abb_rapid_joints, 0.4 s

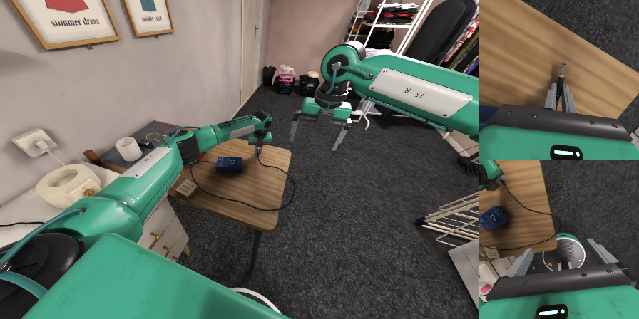R joints 104 22 -85 92 -77 100 -108, 577 -39 300, 0 0 -100, 0 -100 0, 110. L joints 76 17 -80 51 70 -81 52, 798 172 24, 13 4 -99, 30 -95 0, 11. Torso joints 512. Camera 135 30 589, 68 26 -68, 35 -94 0
T_ROB_R: MoveAbsJ [103.5,21.5,-84.5,91.5,-77.1,99.9,-108.3], vmax, fine, tool0;
T_ROB_R: g_MoveTo 110.0;
T_ROB_L: MoveAbsJ [76.1,17.2,-79.6,51.2,69.8,-81.4,51.5], vmax, fine, tool0;
T_ROB_L: g_MoveTo 11.5;
Set_torso [512.3];

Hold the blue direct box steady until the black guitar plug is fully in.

T_ROB_R: MoveAbsJ [103.5,21.6,-84.5,91.6,-77.2,99.9,-108.2], vmax, fine, tool0;
T_ROB_L: MoveAbsJ [82.3,17.1,-75.9,50.8,75.6,-93.2,48.1], vmax, fine, tool0;
T_ROB_L: g_MoveTo 0.0;
